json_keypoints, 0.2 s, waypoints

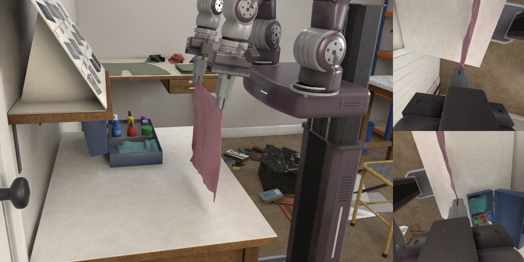R 337 -11 318, 17 11 -98, 98 -2 17, 2. L 337 242 318, 15 3 -99, -99 -1 -15, 2. Base. Camera 612 1099 574, -23 -91 -35, -97 23 3
{"right": {"points": [316.4, -24.5, 435.2, 326.6, -10.8, 315.9, 348.0, -11.2, 319.7]}, "left": {"points": [319.3, 238.3, 436.2, 326.2, 241.5, 316.0, 347.6, 241.7, 319.2]}, "base": [0.0, 0.0, 0.000]}

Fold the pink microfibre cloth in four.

{"right": {"points": [316.5, -24.5, 435.3, 327.4, -10.8, 316.1, 347.1, -11.1, 319.6]}, "left": {"points": [319.3, 238.4, 436.3, 326.6, 241.6, 316.1, 347.0, 241.7, 319.1]}, "base": [-0.2, -0.1, 0.000]}
